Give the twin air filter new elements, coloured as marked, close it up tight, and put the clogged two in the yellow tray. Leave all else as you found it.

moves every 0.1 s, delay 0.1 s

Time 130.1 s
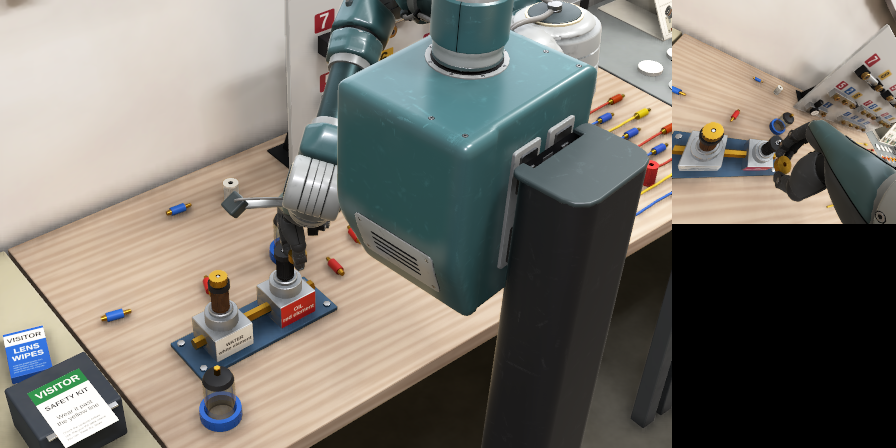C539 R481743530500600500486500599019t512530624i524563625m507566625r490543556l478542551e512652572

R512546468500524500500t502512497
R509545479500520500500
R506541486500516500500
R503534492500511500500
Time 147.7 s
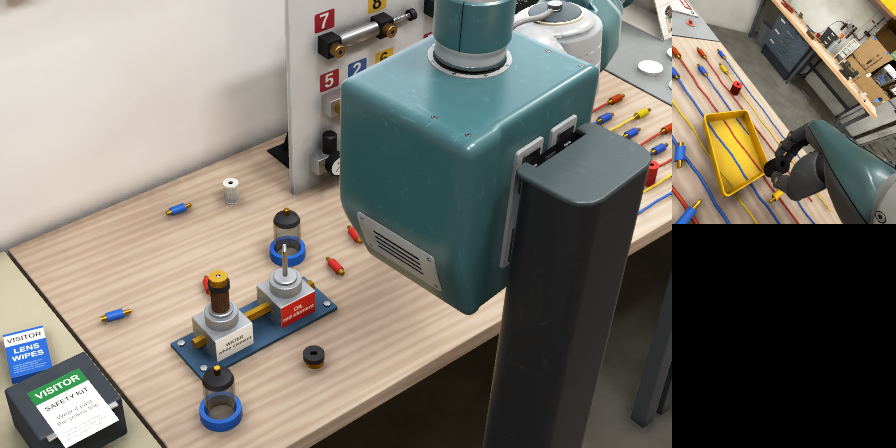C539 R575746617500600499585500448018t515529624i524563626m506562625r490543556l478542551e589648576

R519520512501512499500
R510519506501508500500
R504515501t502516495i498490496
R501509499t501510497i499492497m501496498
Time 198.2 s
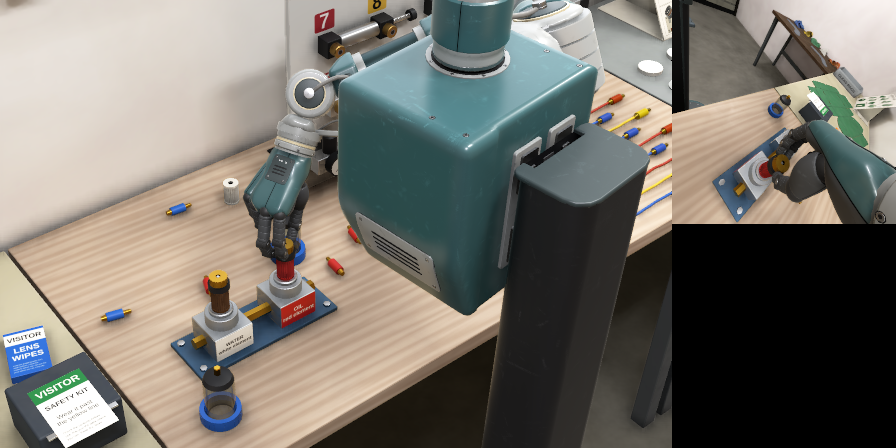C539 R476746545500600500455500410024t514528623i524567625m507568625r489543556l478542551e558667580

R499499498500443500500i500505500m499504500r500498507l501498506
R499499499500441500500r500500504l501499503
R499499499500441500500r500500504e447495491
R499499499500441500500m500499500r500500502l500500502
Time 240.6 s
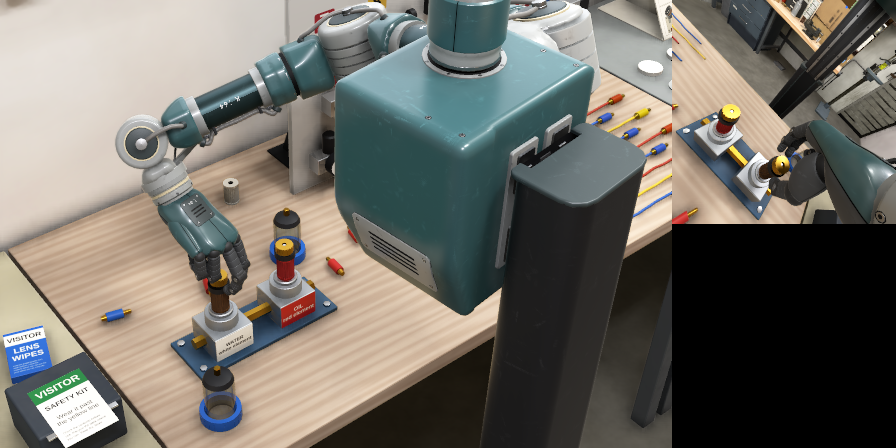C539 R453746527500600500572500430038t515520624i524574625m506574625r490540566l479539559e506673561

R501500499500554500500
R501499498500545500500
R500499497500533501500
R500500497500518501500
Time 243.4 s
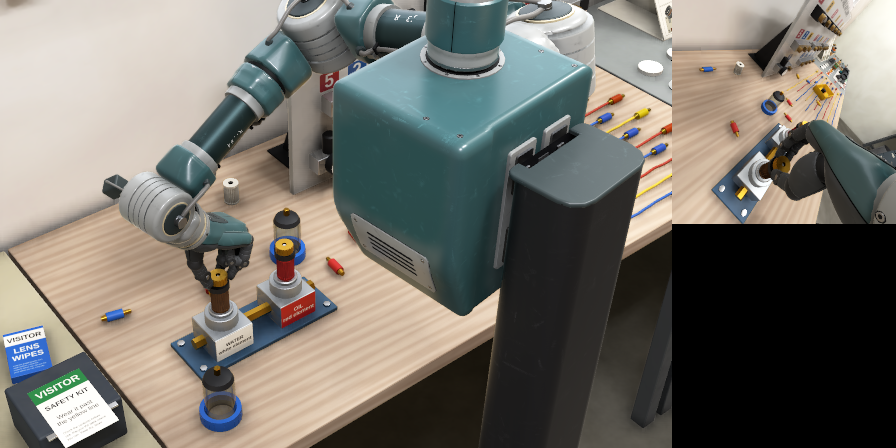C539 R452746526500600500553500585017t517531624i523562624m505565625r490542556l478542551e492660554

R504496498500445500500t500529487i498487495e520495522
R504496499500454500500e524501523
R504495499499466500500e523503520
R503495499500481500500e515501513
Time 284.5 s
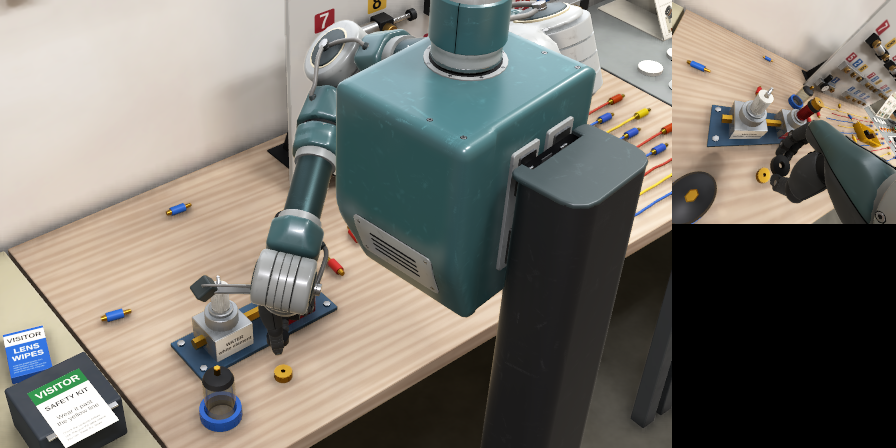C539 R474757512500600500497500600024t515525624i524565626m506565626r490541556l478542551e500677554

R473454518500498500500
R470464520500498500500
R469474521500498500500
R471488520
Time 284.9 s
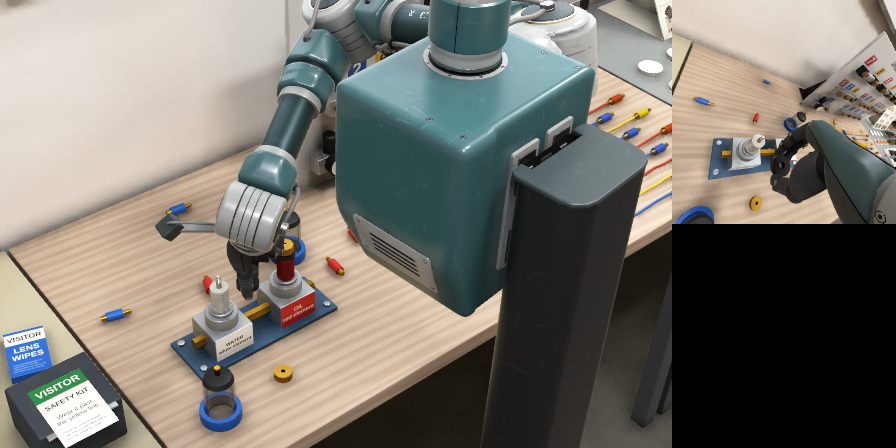C539 R464741519500600500494500600024t515526624i524565626m506565626r490543556l478542551e499662561

R474499517500499500500
R483508511
R491513505
R498514500
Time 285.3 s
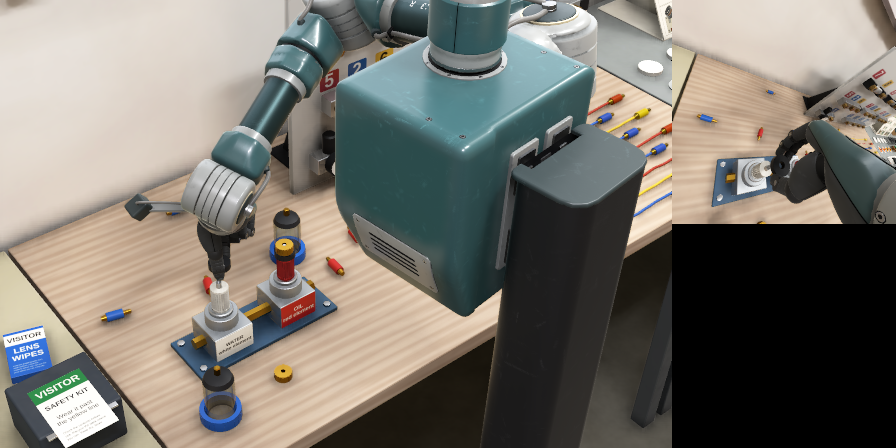C539 R454740526501600500493500600024t515526624i524565626m506565626r490543556l478542551e499658562

R500510499
hold
hold
hold
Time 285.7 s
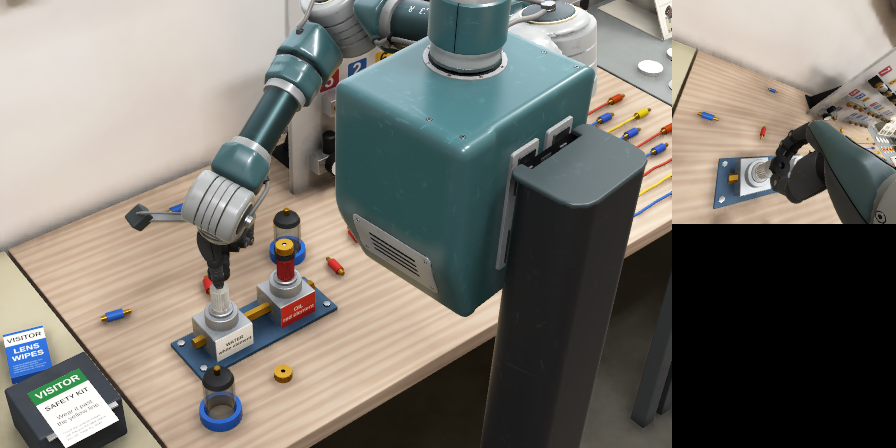C539 R453743527500600500493500600024t515526624i524565626m506565626r490543556l478542551e499660561

R500503499
R499507499
R499510498
R500509498
R500507499
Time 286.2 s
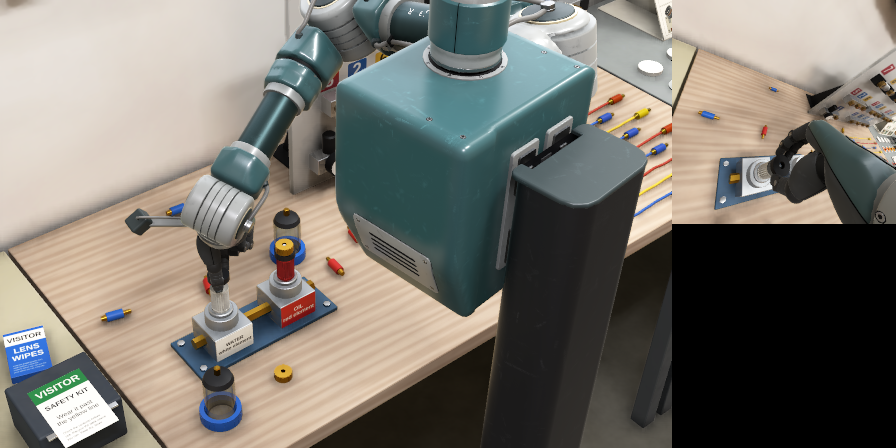C539 R453745527500600500493500600024t515526624i524565626m506565626r490543556l478542551e499661560

R500505499
hold
hold
hold
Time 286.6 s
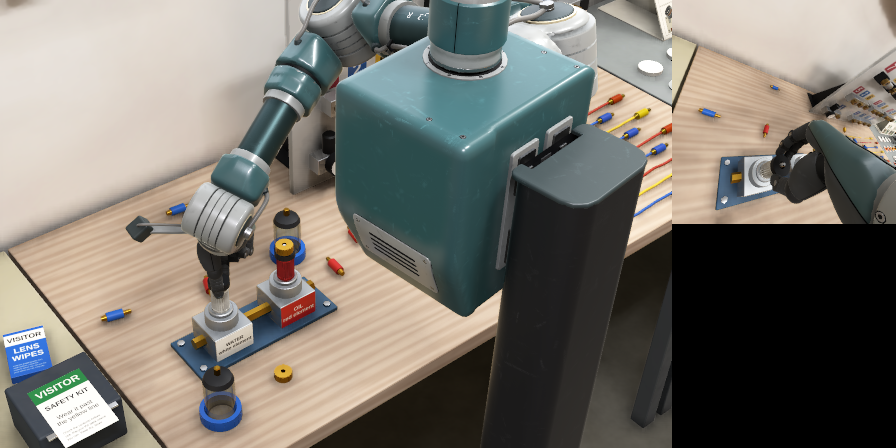C539 R453748527500600500493500600024t515526624i524565626m506565626r490543556l478542551e498663560

R500502499
R500504499
R500505498
R500503498
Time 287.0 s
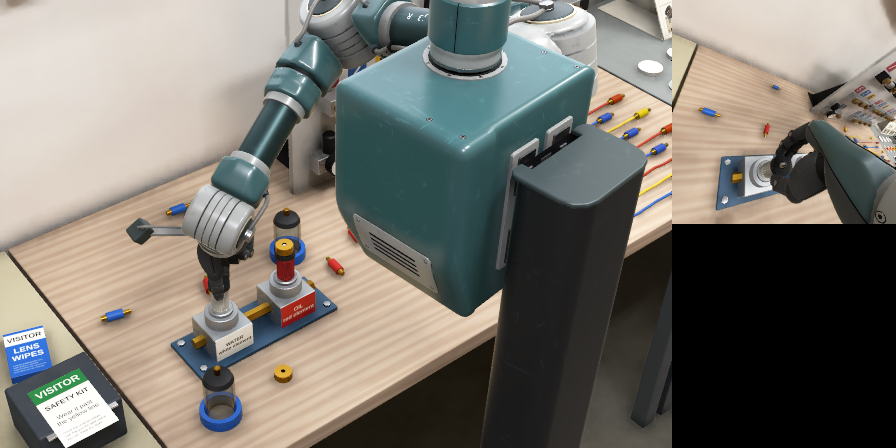C539 R453749527500600500493500600024t515525624i524565626m506565626r490543556l478542551e499663560

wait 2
Rt500505499i500497499m500497499
Rt500501500i500500501m500500501
Rt500499500i500501500m500501500
Rt500499500i500502500m500502500
Rt500498500i500503500m500503500
Rt500497500i500503500m500503500
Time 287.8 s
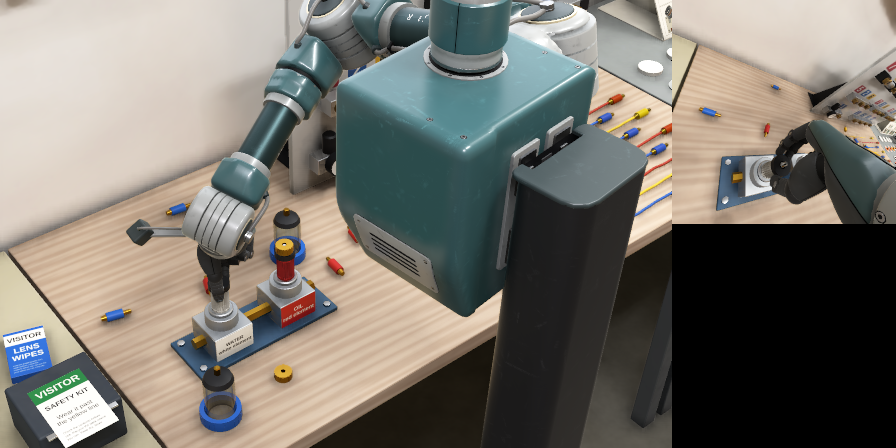C539 R453749527500600500493500600028t515524624i524567626m506567625r490543556l478542551e498664559

R500495499t500491500i500510500m500511500r500498504l500499503
R501486499t500487500i500514499m500514499e503495504
R504475497t500490500r500498507l501498506
R510470492t500495500m500506500l500499504
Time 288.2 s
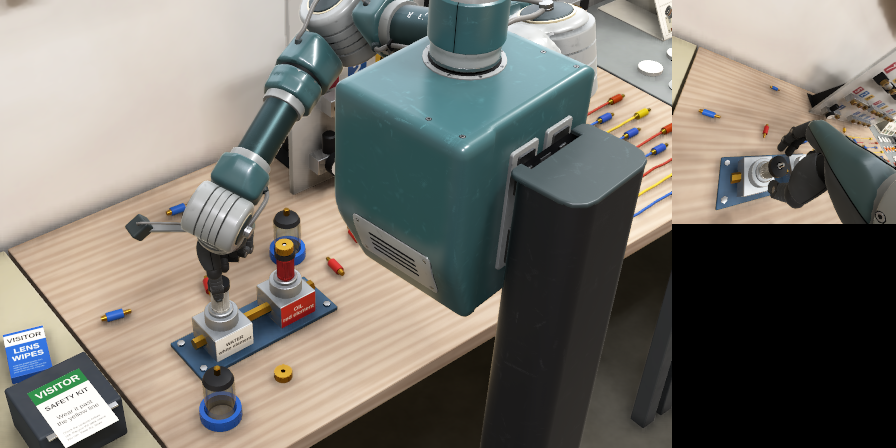C539 R453746527500600500492500600049t515514624i524578626m506579625r490541559l478541553e499663560

R524482481500501500500i500502500r500500503l500500503
R537502471500502500500r500500502l500500502
R541520468r500500502
R536529473501502500500
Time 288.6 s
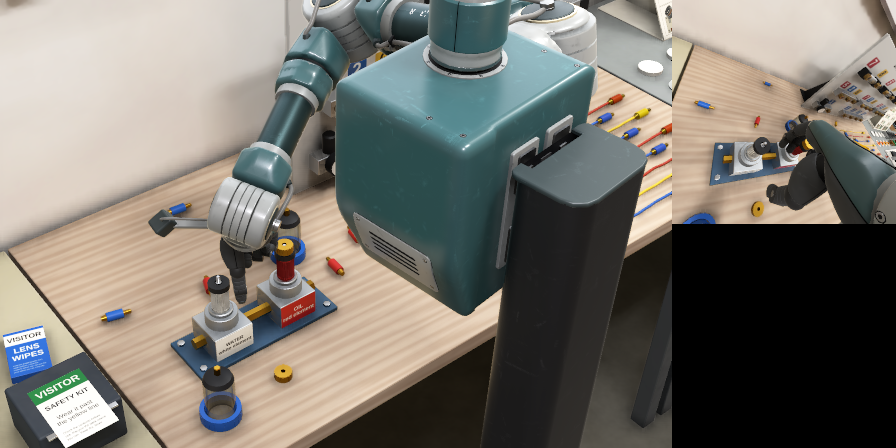C539 R464742519500600500494500600056t515511624i524582625m506582625r490541563l478540558e500662561

R527535479r500500502l501500501
R520536484500502499500
R513534490
R507530494500501500500l500499501
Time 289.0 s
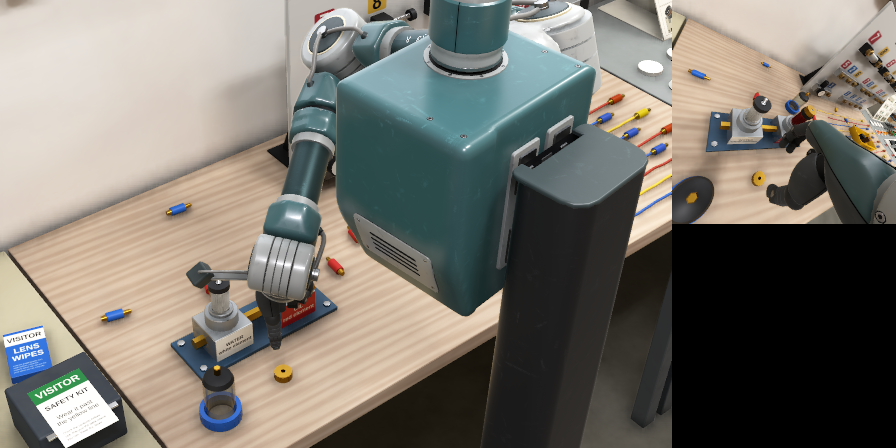C539 R474756511500600500497500600056t515511624i524582625m506582625r490541566l479540559e499674555

R503525496
R501520497
R501513499
R501508499
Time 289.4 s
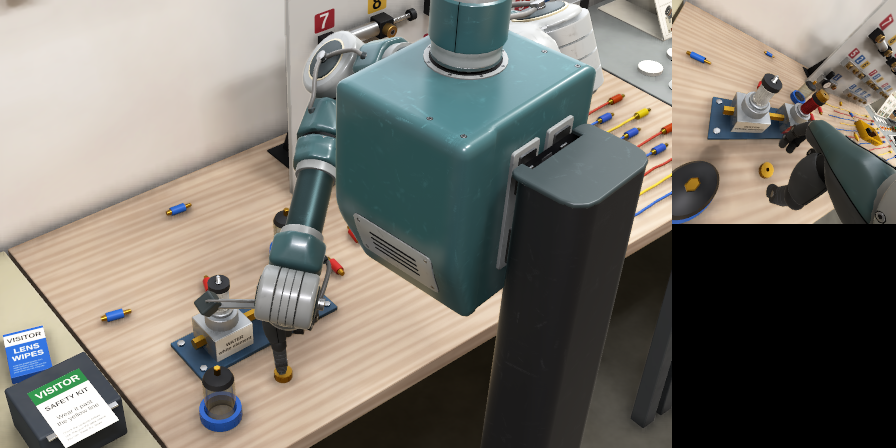C539 R476765510500600501497499600056t515511624i524582625m506582625r490541566l479539560e500680552

R500504499
hold
hold
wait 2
R501506500t500506500i500494500m500494500
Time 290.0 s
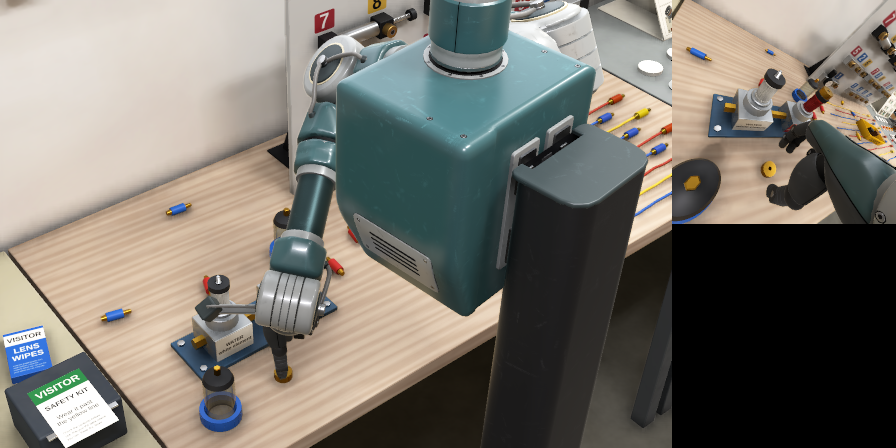C539 R476767510500600500497500600056t515511624i524582625m506582625r490541566l479539560e500681551

R501513500t500512500i500489500m500489500
R501521499t500512500i500488500m500488500
R501523498t500511500i500488500m500488500
R501519499t500509500i500488500m500488500
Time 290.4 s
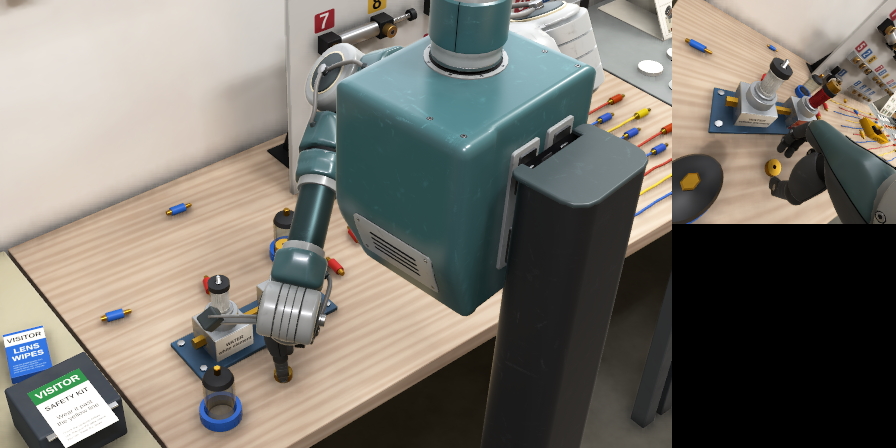C539 R476773510500600500497500600034t515522624i524571625m506571625r490541566l479539560e501683550

R500513499t500509500i500495500m500495500
Rt500508500i500494500m500494500
Rt501500500i499498500m500498500
Rt501503499i499495499m500495498r500500499l500501499
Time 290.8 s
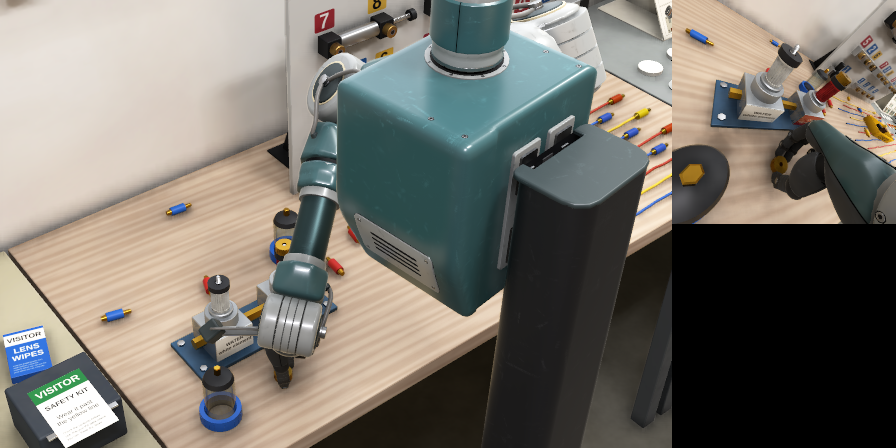C539 R476777510500600500497500600020t514529625i524564626m506564626r490541566l479539560e501686548

R500504499500501500500t502509497i499494498m499494497r500500497l501500497
Rt502512496m499494497
R501503499500500500500t502513497i499493498m500494498r500500497l501501497
Rr500500497l501501497
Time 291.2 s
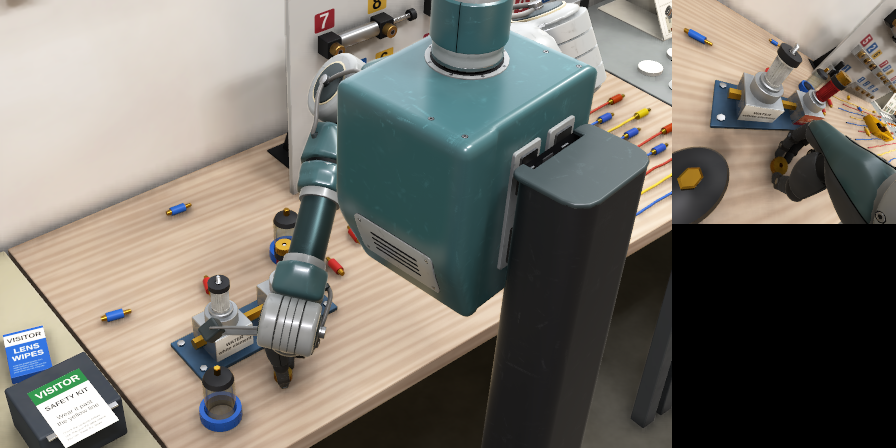C539 R476777510500600500498500600018t514528624i524562625m506562625r490541563l479539557e501686548

hold
Rr500500497l500500498
hold
Rr500501497l500500498
hold
R501502499
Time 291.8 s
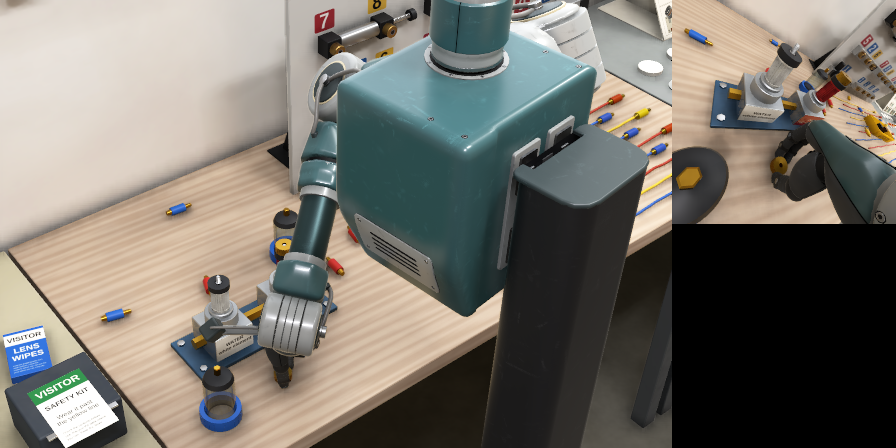C539 R476777510500600500497500600018t514528624i524562625m507561625r490541559l479540554e501686549

R501496499r499501498l500501499
R501487499e502496506
R499471500500496500500
R498457501500492500500r500501499l500501499
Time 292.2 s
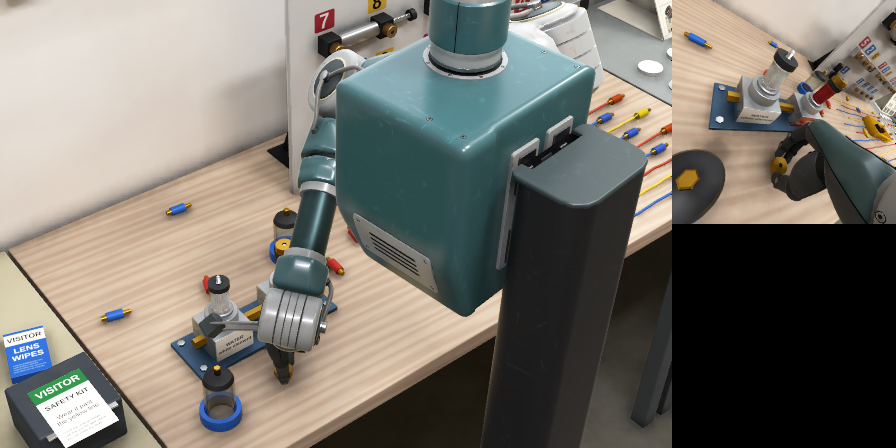C539 R476774510500600500497500600018t515529624i524562625m507562625r490542557l479541552e502685549

R493446505500486500500
R487442509500481500500
R479443514501479500500
R474449517501479499500
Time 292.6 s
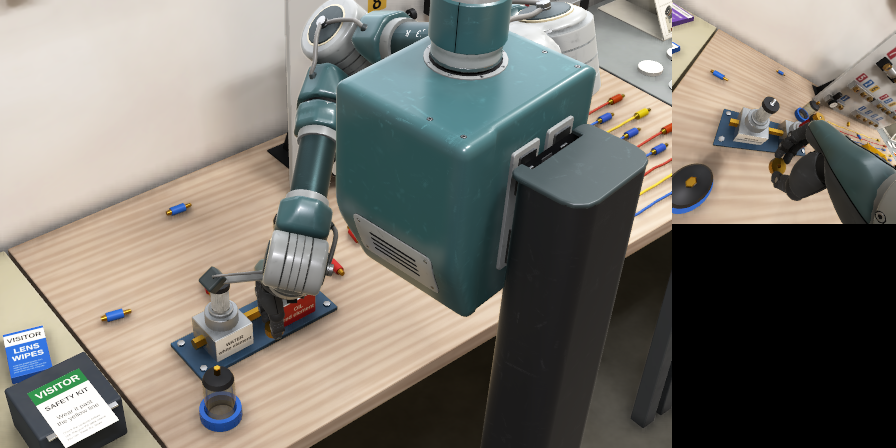C539 R472752513499600500475500597017t515529624i524561625m507561625r490543556l478542551e499670557

R470460519500480499500e508452520
R469470520500483500500e518471521
R470484520500487500500e518487516
R473495519500490500500
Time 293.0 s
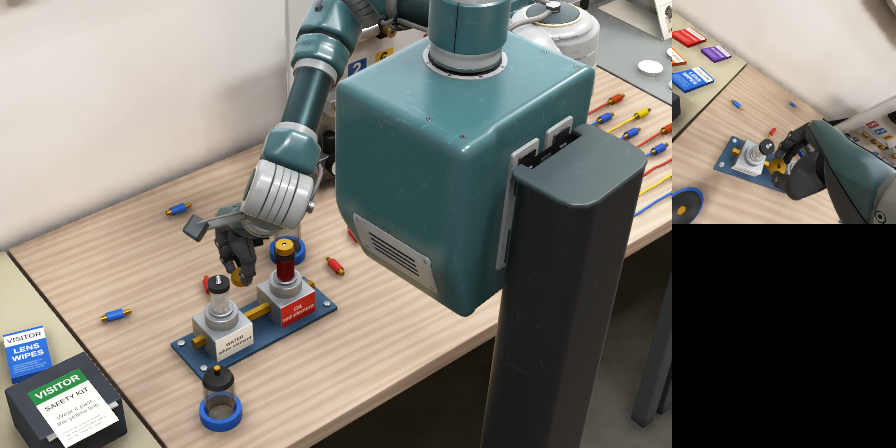C539 R460736522500600500451500587016t515529624i524561625m507561625r490543556l478542551e502652565

R481507512500493500500
R491514505500496501500
R498515500
R500509499
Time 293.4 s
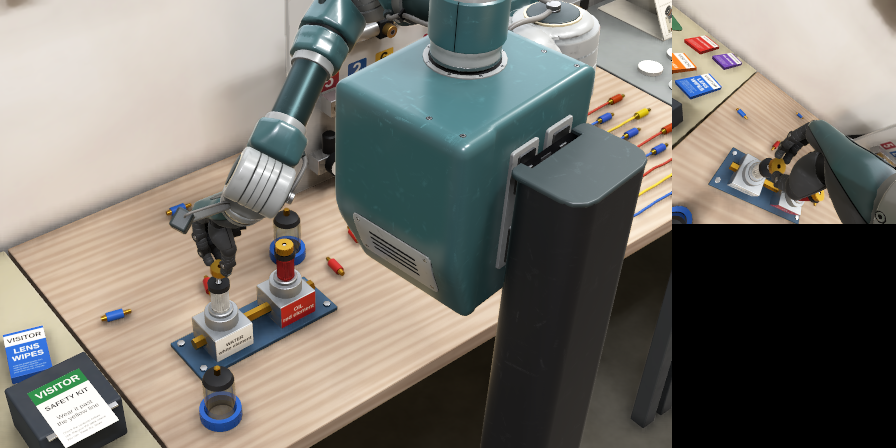C539 R454740527500600500443500582016t515530624i524561625m507561625r490543556l478542551e505651568

R500504499
hold
R500501498
hold
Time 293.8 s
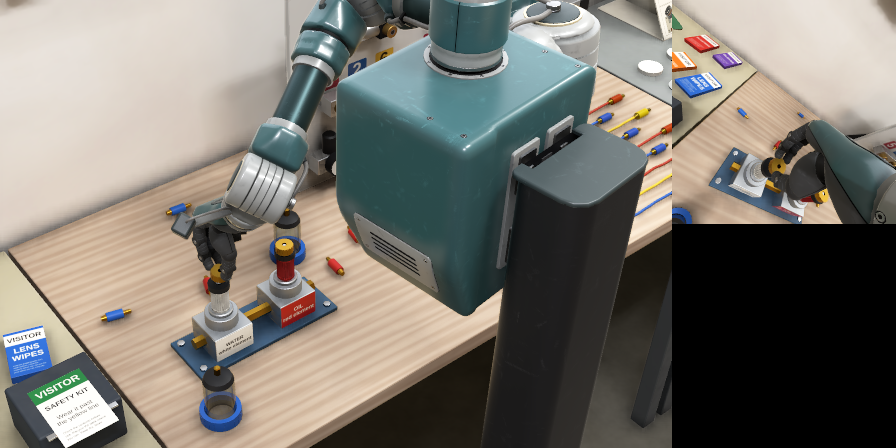C539 R454741527500600500444500583016t515529624i524561625m507561625r490543556l478542551e505652567

Rt501512496
R498502498
R497503498
Ri499494498m499494498
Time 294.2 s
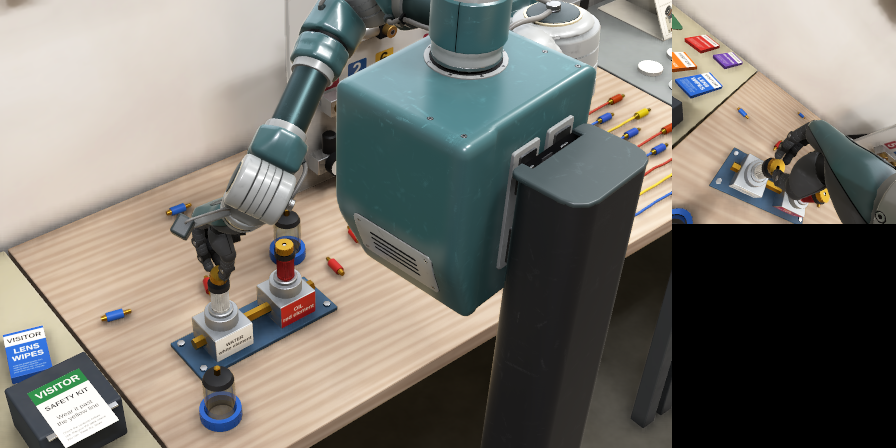C539 R453742527500600500444500583006t515537622i523558624m506559624r490543556l478542551e505652567

Rt500502500i500497499
hold
Rt500498501i500500501m500499500
Rt500497501r500500502l501499502
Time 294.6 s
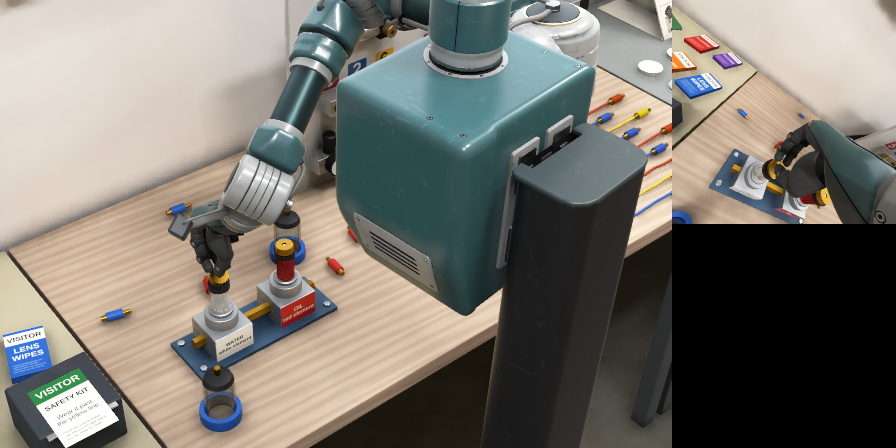C539 R453742527500600500444500583002t516539621i523556624m506557624r490543556l478542551e504653567

R502503498i500501500r500499503l501499503
R503505497r500499503
R503505497t500500501i500499499
R502505497500502499500t500501500m500497499
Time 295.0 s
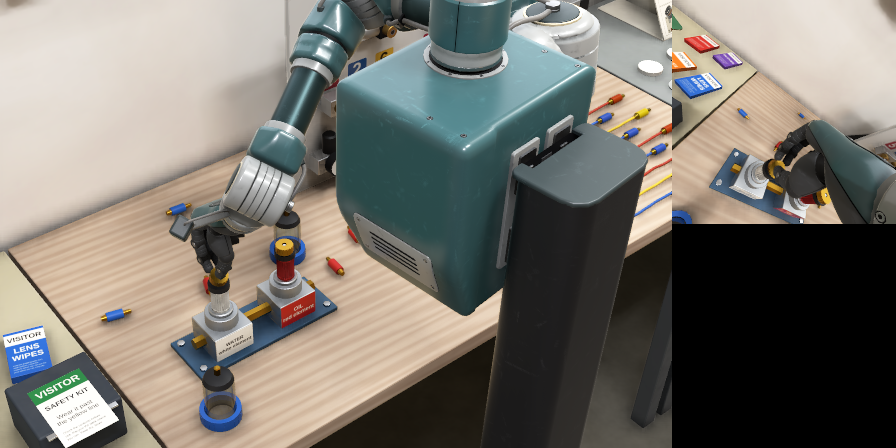C539 R453742527499600500444499583006t516537622i523557624m506558624r490542559l479541553e504653567

R501508498500512499500t500503500i499497500r500500499e503524497
R501511498500525499500t500499500i500499500m500498499r499500500e500535492
R501511498500542500500t500499500r500500501e490536482
R501511498500555499500l500500501e483533475
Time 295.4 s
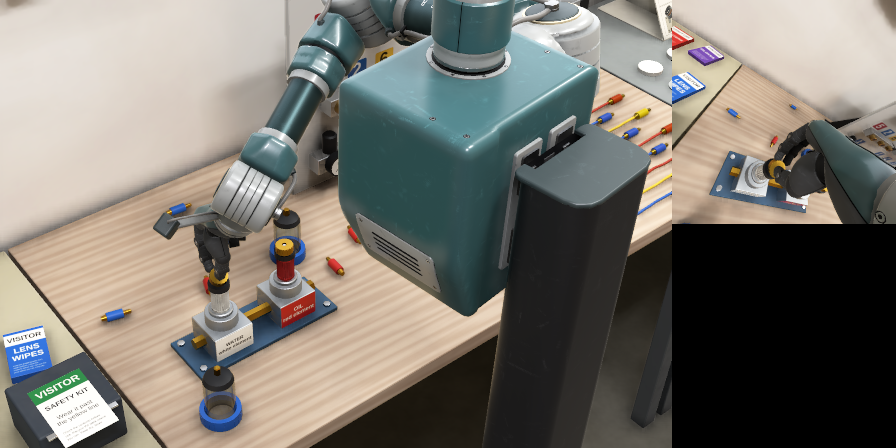C539 R453742527499600500464500593007t515536622i523557624m506559624r490542559l479541554e505659566

R501510498500562499500e483530474
R502510499500563499500e479511476
R503509499501563499500r500499501l500499501e477496479
R503509499501564499500i499500500e482494484
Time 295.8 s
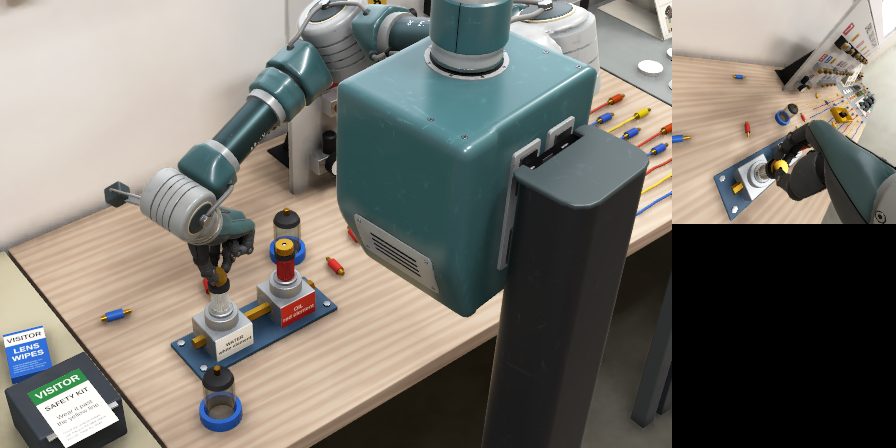C539 R452743527499600499546501589010t512534622i524557624m506561624r490542560l478541555e497667557

R503508498500564499500m500496500r500499501e491503490
R502508498500564499500r500500501l501500501
R502508497500564499500
R501508497500564500500
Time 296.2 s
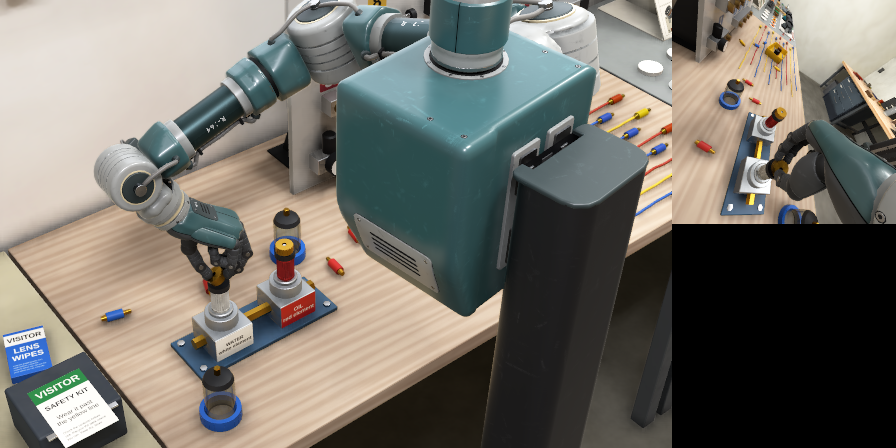C539 R453743527500600500598500520011t512533623i523557624m506561625r490541561l479540556e494666554

R501508497500563500500
R501508497500563500500
R500509497500564500500
R500509497500564500500e547521522
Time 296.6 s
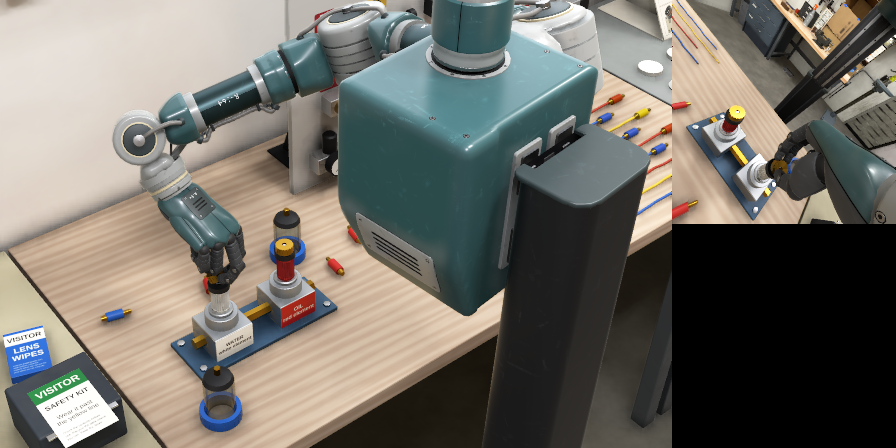C539 R453743527500600500578500437011t513533623i523558624m506560625r490541562l479540556e503672560

R500509498500564500500
R500509498500562500500
R500508499500552500500
R500508499499538500500
